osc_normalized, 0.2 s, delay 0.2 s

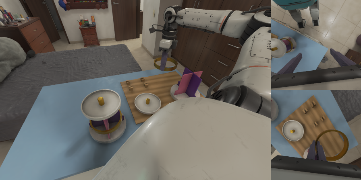R 343 -608 170, 1 0 -100, 20 -98 1, 7. L 432 88 316, 0 0 -100, 0 100 0, 128. Base. Head -52 42. Camera 122 -66 501, 46 -59 -67, -79 -61 0

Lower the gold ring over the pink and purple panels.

[-0.276, 0.028, 0.111, 0.000, 0.000, 0.000, 1.00, 0.000, 0.000, 0.000, 0.000, 0.000, 0.000, -1.00, 0.000, 0.000, 0.000, 0.000, 0.000]
